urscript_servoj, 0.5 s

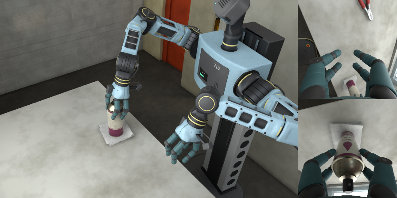R joints 118 14 -112 81 -73 73 150, 549 -24 121, 26 1 -97, -4 100 0, 53, tips 19 -33 130, 19 35 131, -19 32 131, -19 -30 131. L joints 140 76 -121 125 -87 84 49, 448 300 156, 38 2 -93, 93 4 38, 28, tips 19 22 131, 19 -22 131, -19 -22 131, -19 21 131. Torso joints 659. Camera 791 781 847, -34 -70 -62, -91 42 3
servoj([2.0679, 0.2403, -1.9600, 1.4162, -1.2782, 1.2778, 2.6226]) # right
rq_move(135) # right
set_thumb([0.019, -0.033, 0.130]) # right
set_index([0.019, 0.035, 0.131]) # right
set_middle([-0.019, 0.032, 0.131]) # right
set_ring([-0.019, -0.030, 0.131]) # right
servoj([2.4506, 1.3264, -2.1169, 2.1798, -1.5257, 1.4629, 0.8610]) # left
rq_move(191) # left
set_thumb([0.019, 0.022, 0.131]) # left
set_index([0.019, -0.022, 0.131]) # left
set_middle([-0.019, -0.022, 0.131]) # left
set_ring([-0.019, 0.021, 0.131]) # left
set_torso([0.659])

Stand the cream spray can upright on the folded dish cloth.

servoj([2.0669, 0.2405, -1.9602, 1.4163, -1.2779, 1.2772, 2.6225]) # right
rq_move(60) # right
set_thumb([0.019, -0.050, 0.130]) # right
set_index([0.019, 0.050, 0.131]) # right
set_middle([-0.019, 0.051, 0.131]) # right
set_ring([-0.019, -0.050, 0.131]) # right
servoj([2.4500, 1.3257, -2.1171, 2.1788, -1.5256, 1.4623, 0.8607]) # left
set_middle([-0.019, -0.023, 0.131]) # left
